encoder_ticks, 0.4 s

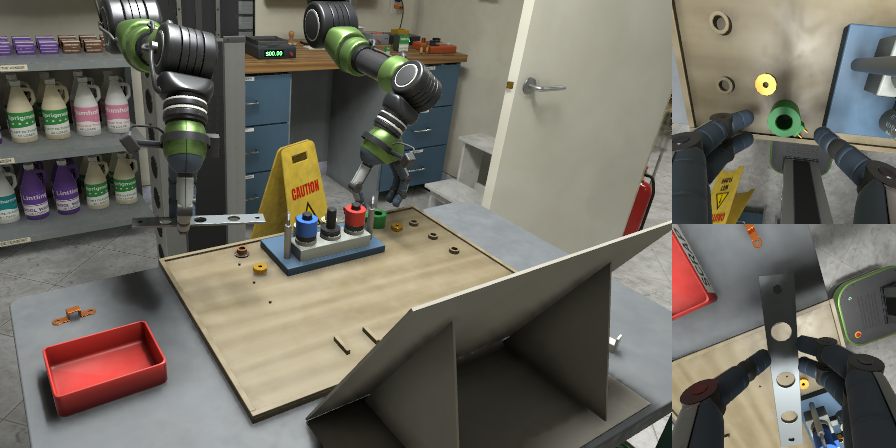R joints 1 15 84 -13 -64 -165, 613 -265 139, -7 -6 -100, -96 27 6, 22, tips 0 -20 145, 12 19 146, -12 19 146. L joints -2 14 73 37 -86 89, 547 149 62, 0 5 -100, 0 -100 -5, 57, tips 0 38 145, 12 -37 147, -12 -37 146. Torso joints 842. Base. Camera 1354 -480 523, -74 49 -45, 52 85 7
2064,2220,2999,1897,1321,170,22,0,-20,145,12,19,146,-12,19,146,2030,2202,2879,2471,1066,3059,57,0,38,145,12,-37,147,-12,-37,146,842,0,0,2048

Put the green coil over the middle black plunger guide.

2064,2220,3001,1898,1320,170,7,0,1,136,12,3,141,-12,-1,138,2028,2208,2824,2473,1125,3056,42,0,29,145,12,-28,147,-12,-28,146,842,0,0,2048
